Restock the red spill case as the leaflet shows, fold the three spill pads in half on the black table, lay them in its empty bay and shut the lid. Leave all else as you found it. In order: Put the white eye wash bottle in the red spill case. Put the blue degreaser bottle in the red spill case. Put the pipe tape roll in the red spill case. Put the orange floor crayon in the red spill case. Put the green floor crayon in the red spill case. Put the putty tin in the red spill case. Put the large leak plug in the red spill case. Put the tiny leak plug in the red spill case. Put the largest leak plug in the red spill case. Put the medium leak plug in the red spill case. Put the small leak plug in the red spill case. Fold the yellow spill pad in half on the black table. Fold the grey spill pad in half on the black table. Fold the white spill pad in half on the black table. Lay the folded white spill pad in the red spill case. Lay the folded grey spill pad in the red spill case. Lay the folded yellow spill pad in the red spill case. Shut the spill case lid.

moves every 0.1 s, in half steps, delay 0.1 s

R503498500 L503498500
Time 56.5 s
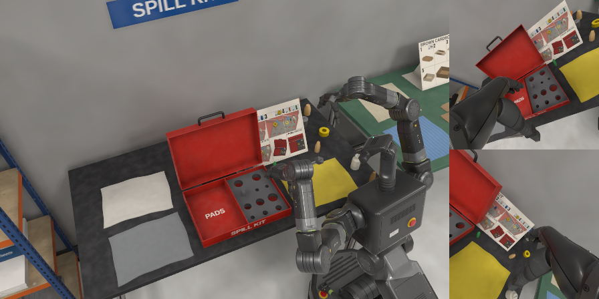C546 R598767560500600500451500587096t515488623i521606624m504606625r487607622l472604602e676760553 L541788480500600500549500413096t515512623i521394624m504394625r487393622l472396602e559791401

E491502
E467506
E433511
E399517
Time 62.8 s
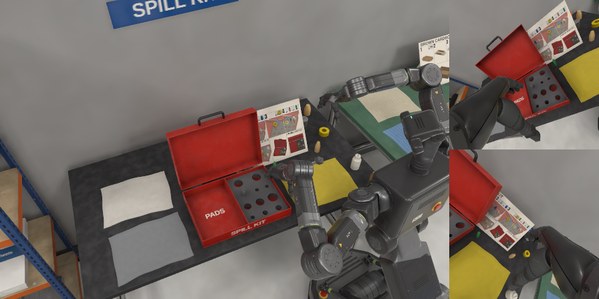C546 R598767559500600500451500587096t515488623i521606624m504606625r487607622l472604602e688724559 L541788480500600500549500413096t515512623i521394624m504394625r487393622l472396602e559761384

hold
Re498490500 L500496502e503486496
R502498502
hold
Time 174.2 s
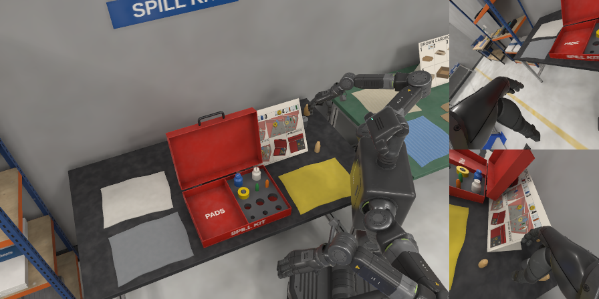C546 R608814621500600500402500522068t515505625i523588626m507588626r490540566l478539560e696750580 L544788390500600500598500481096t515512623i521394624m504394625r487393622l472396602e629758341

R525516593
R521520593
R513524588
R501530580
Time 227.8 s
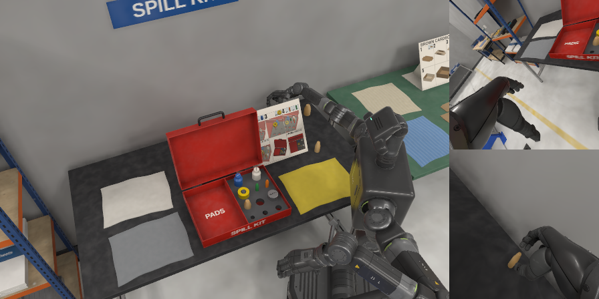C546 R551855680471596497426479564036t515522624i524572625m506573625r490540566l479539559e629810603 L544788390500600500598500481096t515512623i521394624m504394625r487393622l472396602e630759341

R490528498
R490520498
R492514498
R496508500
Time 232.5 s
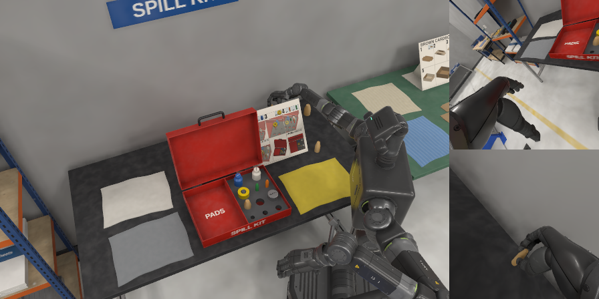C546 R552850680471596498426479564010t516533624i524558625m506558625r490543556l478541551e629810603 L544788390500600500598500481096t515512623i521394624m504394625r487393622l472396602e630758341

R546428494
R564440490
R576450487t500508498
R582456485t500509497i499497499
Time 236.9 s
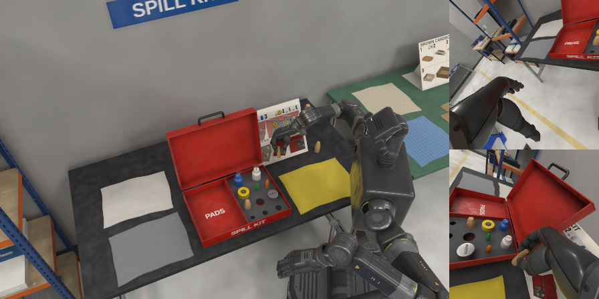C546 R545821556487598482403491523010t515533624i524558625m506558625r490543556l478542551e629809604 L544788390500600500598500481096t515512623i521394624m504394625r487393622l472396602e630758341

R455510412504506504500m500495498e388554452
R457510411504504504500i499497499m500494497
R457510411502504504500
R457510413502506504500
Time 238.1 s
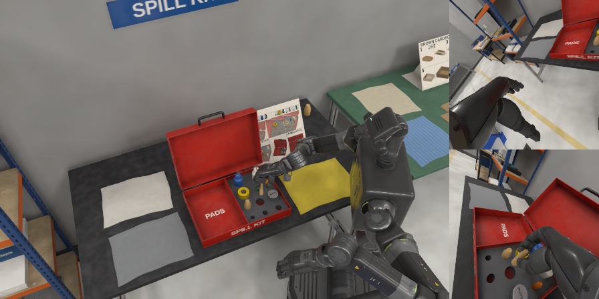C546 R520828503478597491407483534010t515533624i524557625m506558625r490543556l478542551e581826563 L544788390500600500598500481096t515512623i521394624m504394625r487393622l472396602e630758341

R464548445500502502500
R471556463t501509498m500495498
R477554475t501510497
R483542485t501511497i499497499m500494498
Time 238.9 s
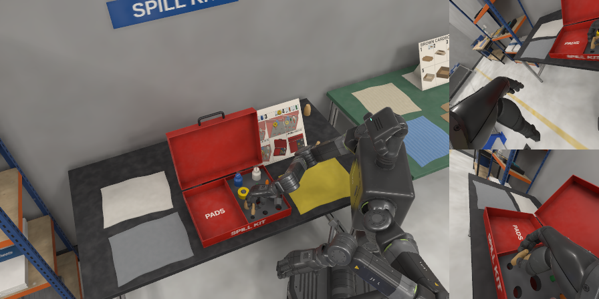C546 R513842493477597491408482534010t515533624i524558625m506558626r490543556l478542551e581830554 L544788390500600500598500481096t515512623i521394624m504394625r487393622l472396602e630758341

hold
hold
hold
R500498504
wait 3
R500502504
R498506502502500498500
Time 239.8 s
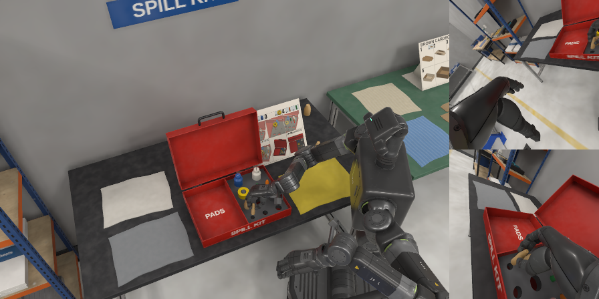C546 R513842493477597491408482534010t515533624i524558625m506558626r490543556l478542551e581830554 L544788390500600500598500481096t515512623i521394624m504394625r487393622l472396602e630758341

R498510502
R498512502502500498500
R498512502502500498500
R498512502e496496500
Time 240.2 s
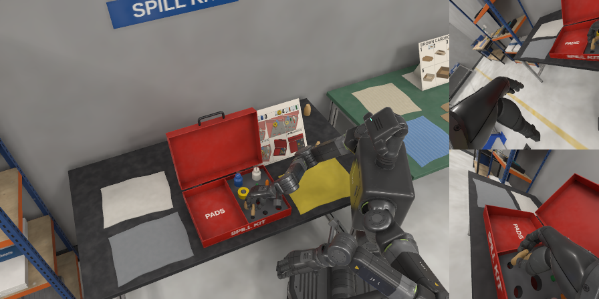C546 R513845493479597493408483534010t515533624i524558625m506558626r490543556l478542551e581830554 L544788390500600500598500481096t515512623i521394624m504394625r487393622l472396602e630758341

R498512502502500498500
R498512504502502498500
R498512502502502498500
R498512500502500498500
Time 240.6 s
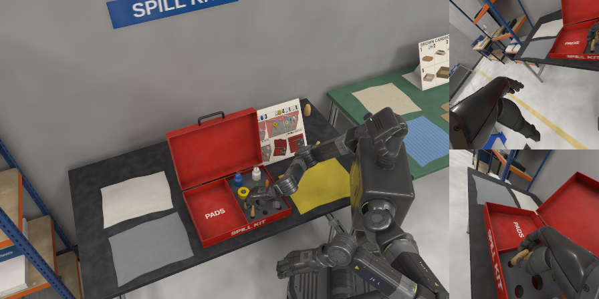C546 R513847493480598494408483535010t515533624i524558625m506558626r490543556l478542551e581830554 L544788390500600500598500481096t515512623i521394624m504394625r487393622l472396602e630758341

R498512502502500498500
R500512502t501508498
R500512502
R500512502
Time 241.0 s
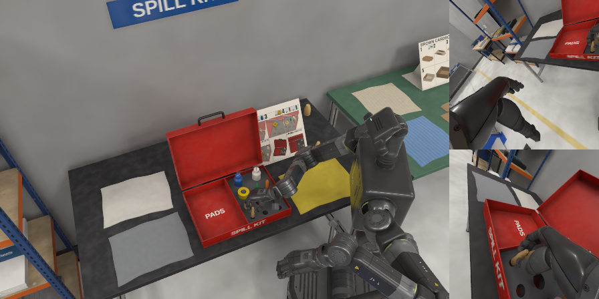C546 R513850493481598495408484534010t516533624i524558625m506558626r490543556l478542551e581831554 L544788390500600500598500481096t515512623i521394624m504394625r487393622l472396602e630758341

R498512504
R500512504
R500512502
R500512502
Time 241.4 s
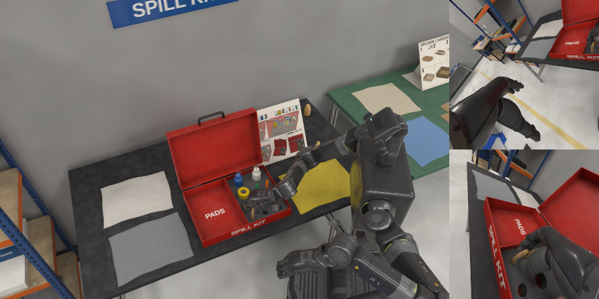C546 R513852493481598495408484534010t516533624i524558625m506558626r490543556l478542551e582832554 L544788390500600500598500481096t515512623i521394624m504394625r487393622l472396602e630758341

R498512502
R500512502
R500512502
R500512502
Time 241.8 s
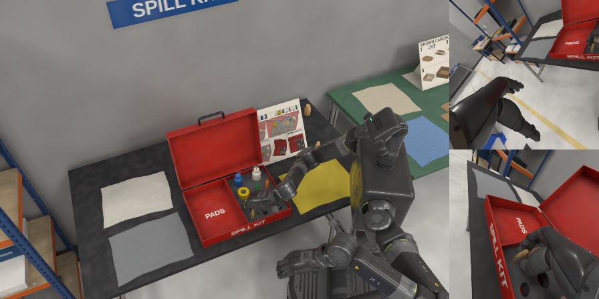C546 R513854493481598495408484534010t516533624i524558625m506558626r490543556l478542551e583833554 L544788390500600500598500481096t515512623i521394624m504394625r487393622l472396602e630758341

R498512502
R500512502
R500512502
R500512502
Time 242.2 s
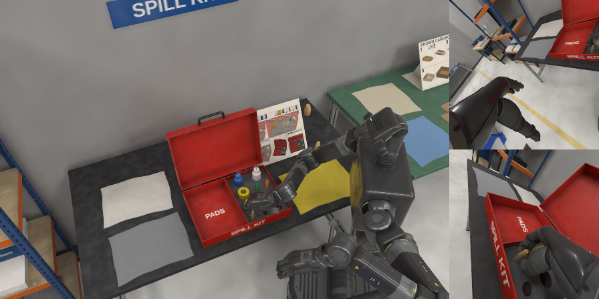C546 R513857493481598495408484534010t516533624i524558625m506558626r490543556l478542551e584833554 L544788390500600500598500481096t515512623i521394624m504394625r487393622l472396602e630758341

R500510502
hold
R500498502t500509497m500494497
Ri499497499
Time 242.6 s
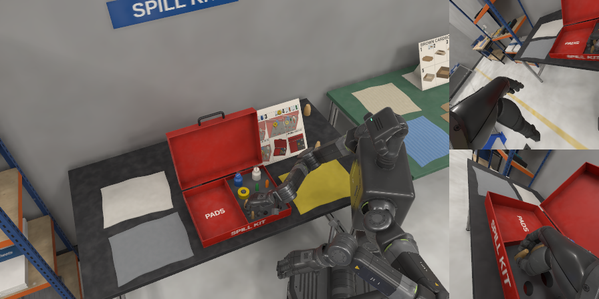C546 R513857493481598495408484534010t516533624i524558625m507558626r490543556l478542551e584834554 L544788390500600500598500481096t515512623i521394624m504394625r487393622l472396602e630758341

hold
R498500502
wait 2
Rt500506498i499498499m499496498
Rt500501500i500499500m500499500
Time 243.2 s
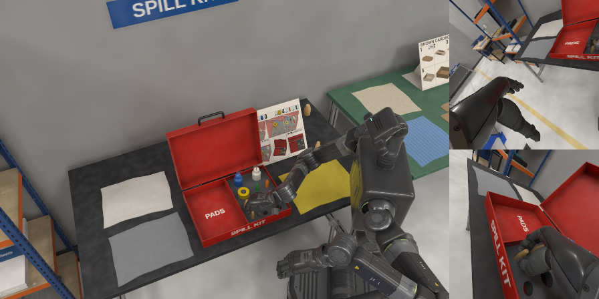C546 R513857493481598495408484534010t516533624i524558625m506558625r490543556l478542551e584834554 L544788390500600500598500481096t515512623i521394624m504394625r487393622l472396602e630758341

Rt500499500i500501500m500501500
Rt500499500i500502500m501502500
Rt500498500i500503500m500502500
Rt500498500i500503500m500503500
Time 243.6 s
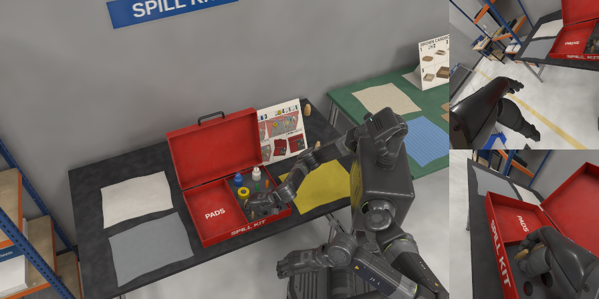C546 R513857493481598495408484534014t516531624i524560625m507560626r490543556l478542551e584834554 L544788390500600500598500481096t515512623i521394624m504394625r487393622l472396602e630758341

Rt500493500i500507500m500509500r500499502l500499501
Rt499495500m500508500r500500504l501498505
Rr500499505l500498503
Rr500499503l501498505
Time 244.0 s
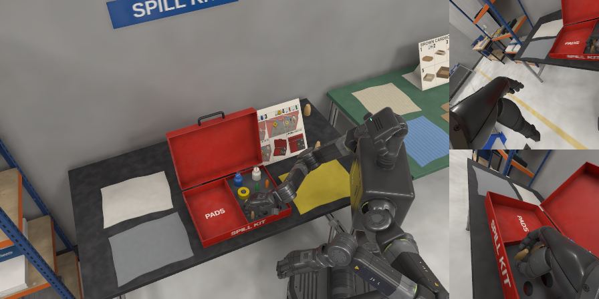C546 R513857493481598495408484534027t516526624i524567625m507568626r490542560l478540554e584834554 L544788390500600500598500481096t515512623i521394624m504394625r487393622l472396602e630758341

Rr500497504l500499504
Rl501499504
Ri500501500r500498503l500500502
Rr500500502l500500502
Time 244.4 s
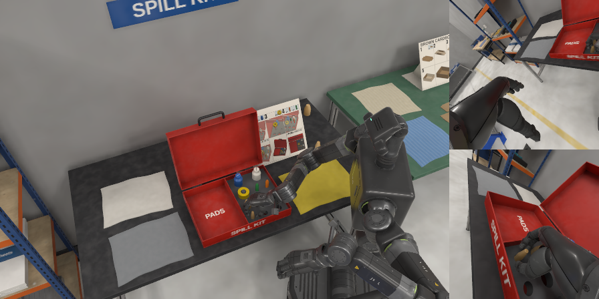C546 R513857493481598495408484534028t515525624i524568625m507568626r490540565l478539559e584834554 L544788390500600500598500481096t515512623i521394624m504394625r487393622l472396602e630758341

R500496502l500500501
R500492502r500501501
R500482502r500500501
R500474502r500500501
R500466502
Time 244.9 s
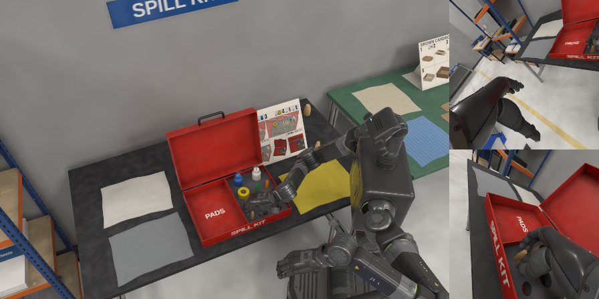C546 R513855493481598495408484534028t515525624i524568625m507568626r490540566l478539560e584833554 L544788390500600500598500481096t515512623i521394624m504394625r487393622l472396602e630758341

R498464502
R498464502
R498464502
R500466502
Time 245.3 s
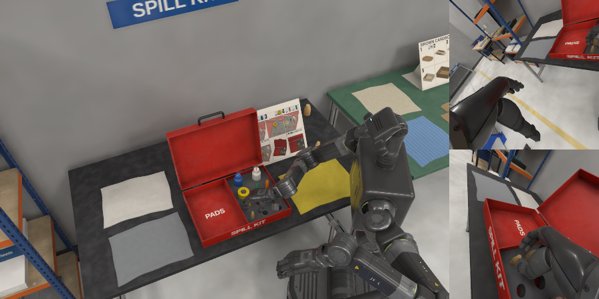C546 R513847493481598495408484534028t515525624i524568625m507568626r490540566l478539560e581831553 L544788390500600500598500481096t515512623i521394624m504394625r487393622l472396602e630758341

R500472502
R500478502
hold
hold
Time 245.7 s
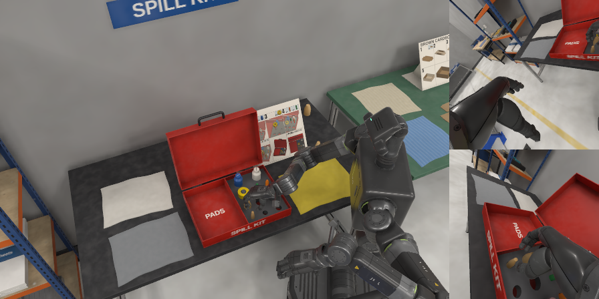C546 R513843493481598495408484534028t515525624i524568625m507568626r490540566l478539560e580830552 L544788390500600500598500481096t515512623i521394624m504394625r487393622l472396602e630758341

hold
R502488506t500496500i500504500m500504499
R504476512t500490500i500510500m500510499
R509462520t500485500i500515500m500515500e491484514
R513456530
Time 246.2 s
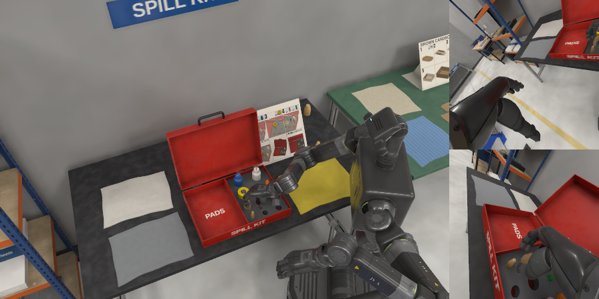C546 R514840495481598495408484534045t515517624i524577625m507577625r490540566l478539560e579829554 L544788390500600500598500481096t515512623i521394624m504394625r487393622l472396602e630758341

R522454545500498498500
R530458561500496496500
R537470575500496494500
R541478583498496494500
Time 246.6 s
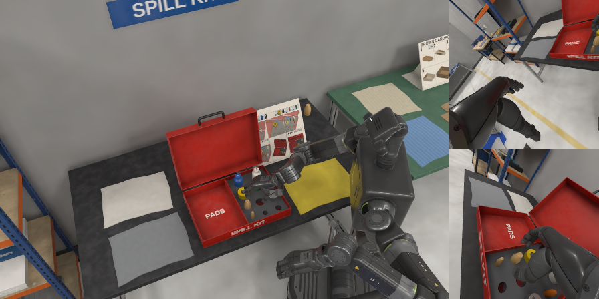C546 R518833503482598495407485533058t515510624i524583625m507584625r490540566l478539560e581826562 L544788390500600500598500481096t515512623i521394624m504394625r487393622l472396602e630758341

R541482587498496494500e545490574
R541482587498496494500e549484576
R541482587500496494500
R543484585500494494500
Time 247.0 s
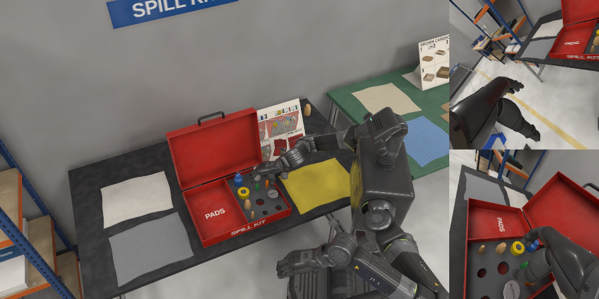C546 R527829521486599493405489530059t515510624i524583625m507584625r490540566l478539560e590824577 L544788390500600500598500481096t515512623i521394624m504394625r487393622l472396602e630758341

R543484585498494494500
R543484587498496492500
R541482589498496492500
R541482587500496494500
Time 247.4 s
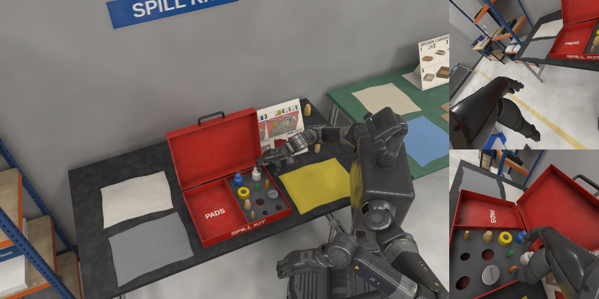C546 R535826537491599492404493527059t515510624i524583625m507584625r490540566l478539560e603820590 L544788390500600500598500481096t515512623i521394624m504394625r487393622l472396602e630758341

R541484587498496494500
R541484585498496494500
R541484587498494492500
R543484585500494494500
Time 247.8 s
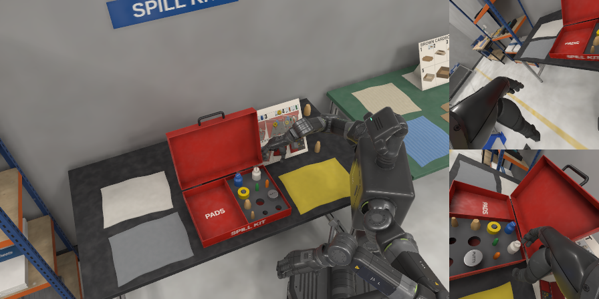C546 R542823552494599490403496525059t515510624i524583625m507584625r490540566l478539560e620812601 L544788390500600500598500481096t515512623i521394624m504394625r487393622l472396602e630758341

R545484582500496494500
R551486578
R548488564
R542490549502500498500
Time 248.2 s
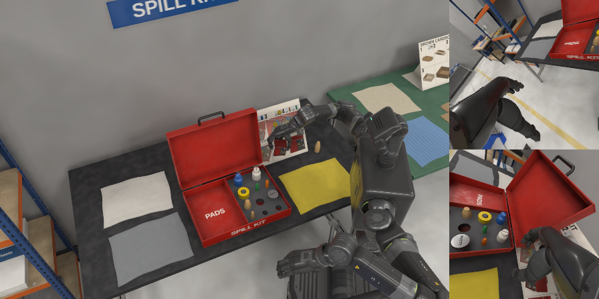C546 R552820568497599490403499522059t515510624i524583625m507584625r490540566l478539560e641796609 L544788390500600500598500481096t515512623i521394624m504394625r487393622l472396602e630758341

R537492537e552498492
R541492541504500498500e545562476
R556492554
R566490564504502498500
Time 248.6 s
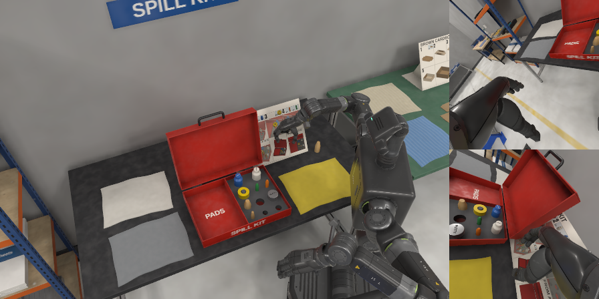C546 R561818576498600492402499522059t515510624i524583625m507584625r490540566l478539560e651803605 L544788390500600500598500481096t515512623i521394624m504394625r487393622l472396602e630758341

R572490567504502498500e554568454
R570490566506502498500e549552458
R570490566506502496500e543540462
R568490564
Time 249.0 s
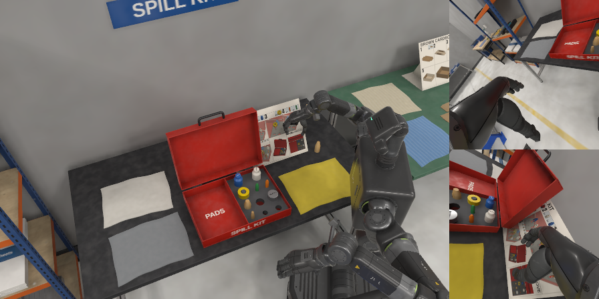C546 R575816589498600495403499523059t515510624i524583625m507584625r490540566l478539560e661814597 L544788390500600500598500481096t515512623i521394624m504394625r487393622l472396602e630758341

R568490564504502498500
R568490566504502498500
R568490564504502498500e529516473
R568490564504502496500e541496481
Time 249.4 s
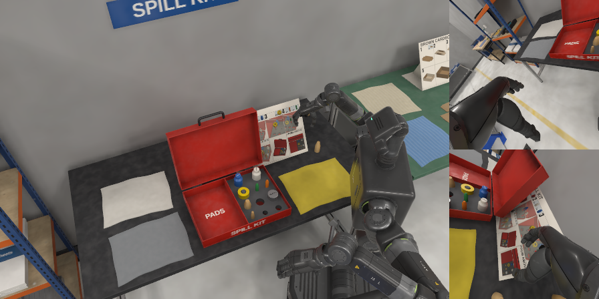C546 R588814602499600497403499524059t515510624i524583625m507584625r490540566l478539560e666820591 L544788390500600500598500481096t515512623i521394624m504394625r487393622l472396602e630758341

R568490564504502498500e549486482
R564492566504502498500e539488485
R559494572504504498500
R547502578502510498500
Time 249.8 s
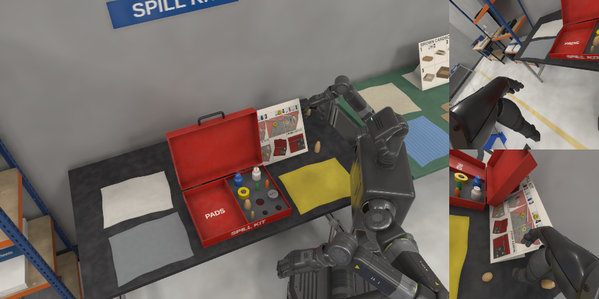C546 R601813614499600499403499526059t515510624i524583625m507584625r490540566l478539560e674818588 L544788390500600500598500481096t515512623i521394624m504394625r487393622l472396602e630758341

R535510585502516498500
R527516587502518498500
R525518589502518498500
R523518589500518500500
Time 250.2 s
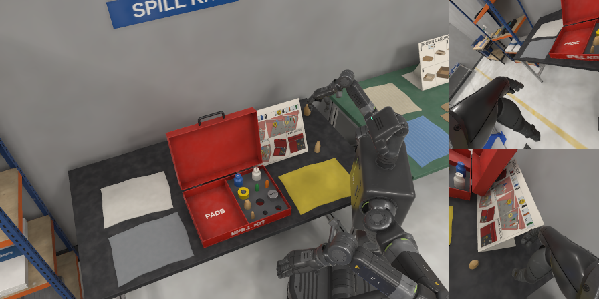C546 R607815631500600500407500536059t515510624i524583625m507584625r490540566l478539560e674817588 L544788390500600500598500481096t515512623i521394624m504394625r487393622l472396602e630758341

R523518591500518500500
R521518591502520500500
R519520589502520500500
R513524586502518500500
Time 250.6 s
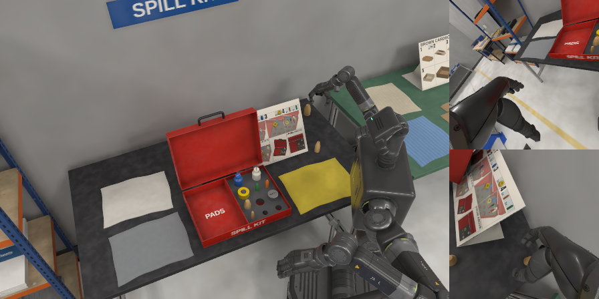C546 R611819646500600499411500546059t515510624i524583625m507584625r490540566l478539560e672815591 L544788390500600500598500481096t515512623i521394624m504394625r487393622l472396602e630758341

R503532584502518500500
R491540580502518500500
R481546579502516500500
R477548579502516500500
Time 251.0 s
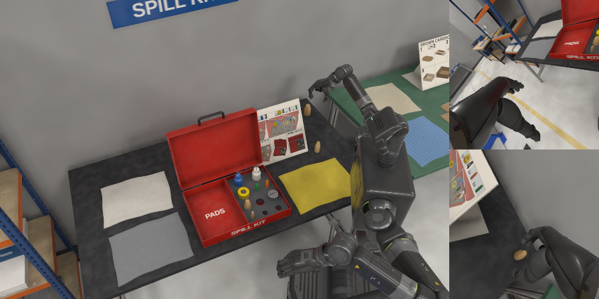C546 R611825662500600499417500556059t515510624i524583625m507584625r490540566l478539560e668812595 L544788390500600500598500481096t515512623i521394624m504394625r487393622l472396602e630758341

R475548577502516500500
R477546573502516500500
R480538561502514500500
R484530547502512500500
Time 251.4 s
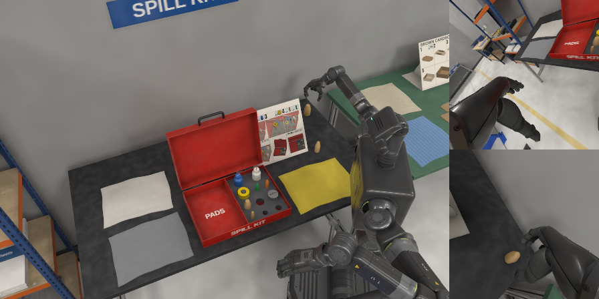C546 R607836678500600499424501565059t515510624i524583625m507584625r490540566l478539560e662808600 L544788390500600500598500481096t515512623i521394624m504394625r487393622l472396602e630758341

R485520535502508500500
R491512522
R494504510502502500500
hold
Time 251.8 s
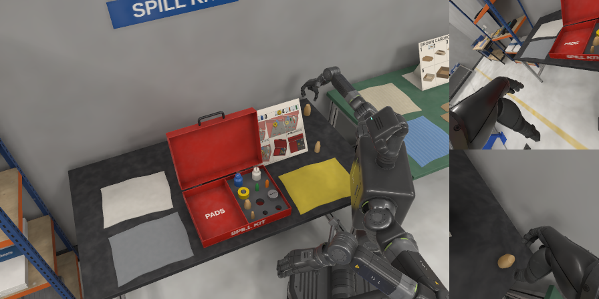C546 R606839683500600500426500567059t515510624i524583625m507584625r490540566l478539560e659806602 L544788390500600500598500481096t515512623i521394624m504394625r487393622l472396602e630758341

hold
hold
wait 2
R496496496
R496496494
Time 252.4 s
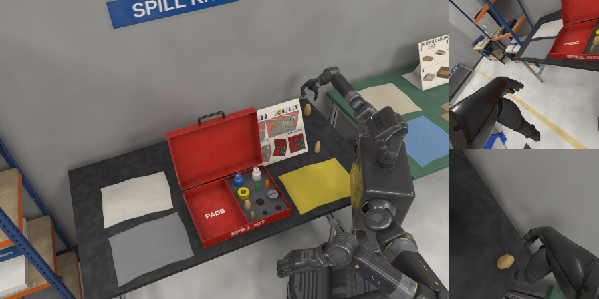C546 R605839683500600500426500568059t515510624i524583625m507584625r490540566l478539560e659807602 L544788390500600500598500481096t515512623i521394624m504394625r487393622l472396602e630758341

hold
hold
hold
R496504500t500503500i500498500m500499500
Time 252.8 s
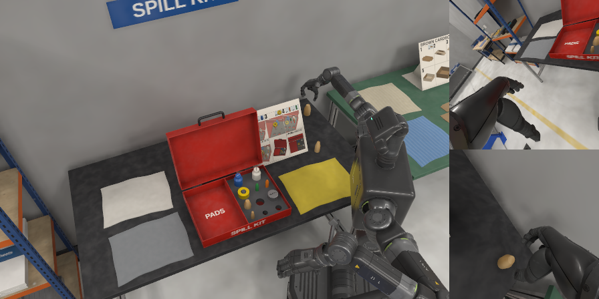C546 R605839683500600500426500568059t515510624i524583625m507584625r490540566l478539560e659807601 L544788390500600500598500481096t515512623i521394624m504394625r487393622l472396602e630758341

R496510500t500508500i500496501m499497500r500501499l501500499
R496520498t500503500i500498500m500499500r500501500l501500500
R498526498t500506500i500497500m500497499r500500499l500500499
R498536500t500497500i500501500m500499500r500500501l500500501
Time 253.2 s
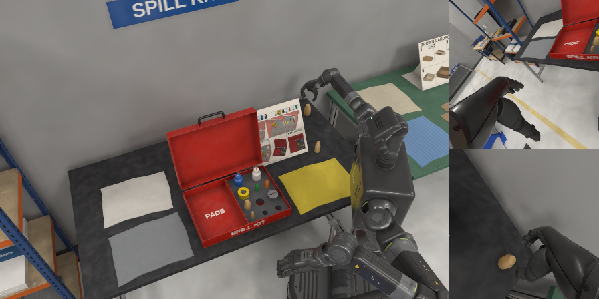C546 R605843683500600500426500568050t515516624i524580625m507581625r490540565l479539559e659808601 L544788390500600500598500481096t515512623i521394624m504394625r487393622l472396602e630758341

R498538500i500501500
R498544500m500501500
R498544498
R498544498
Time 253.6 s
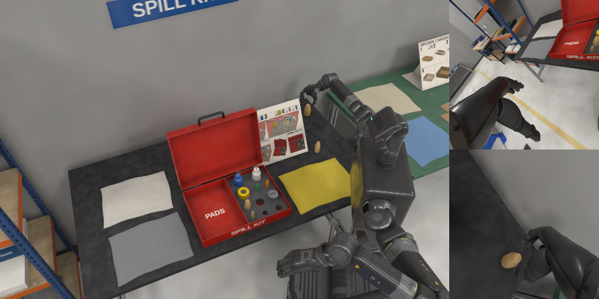C546 R605851683500600500426500568054t515512624i524581625m506581625r490540566l479539560e658811600 L544788390500600500598500481096t515512623i521394624m504394625r487393622l472396602e630758341

R498542498
R498538500
R498534500
R498524500
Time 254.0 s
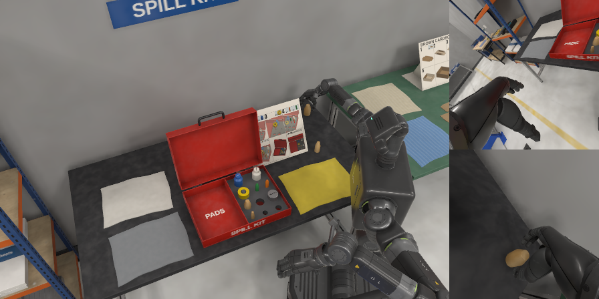C546 R605858683500600500426500567054t515512624i524581625m506582625r490540566l479539560e657814599 L544788390500600500598500481096t515512623i521394624m504394625r487393622l472396602e630758341

R498516498
R498508498
hold
hold
